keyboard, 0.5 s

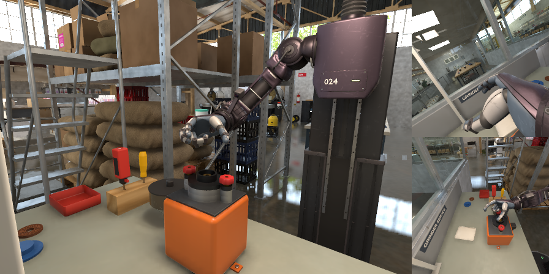R 2 87 452, 11 32 -94, -98 -10 -15, 66, tips 12 0 104, 20 79 106, 5 79 105, -8 34 55, -18 33 50. Base. Camera 409, 0 18 98, 100 0 0

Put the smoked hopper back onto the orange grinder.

> a49 f82 w141 k6 e20 l5 x1
